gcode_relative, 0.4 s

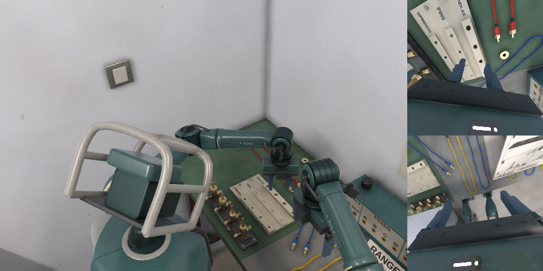R 413 -51 267, 0 0 -100, 0 -100 0, 110. L 517 255 90, -1 0 -100, 88 -47 -1, 44. Base. Camera -5 -517 1096, 26 73 -64, 92 -39 -8

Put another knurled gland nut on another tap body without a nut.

T2 G91 G1 X68.1 Y-18.7 Z-32.6 A0.4 B-0.4 C24.0 S43.7
